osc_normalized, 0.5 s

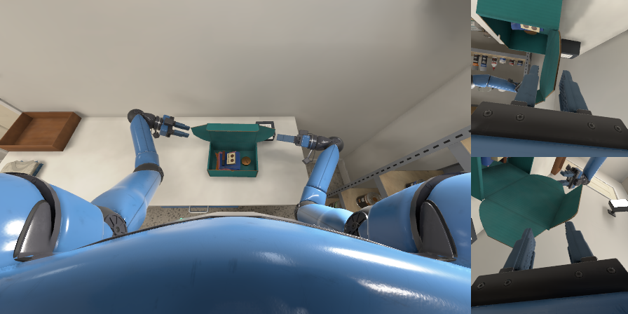R 511 -209 282, 30 93 -18, -53 33 78, 48. L 584 255 227, 4 -85 -53, 100 3 3, 34. Base. Head 0 63. Camera 94 0 897, 46 0 -89, 0 -100 0

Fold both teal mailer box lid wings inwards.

[0.142, -0.225, -0.046, -0.252, -0.314, 0.267, 0.05, 0.034, -0.007, 0.065, 0.160, -0.031, -0.043, 0.28, 0.000, 0.000, 0.000, 0.000, 0.000]
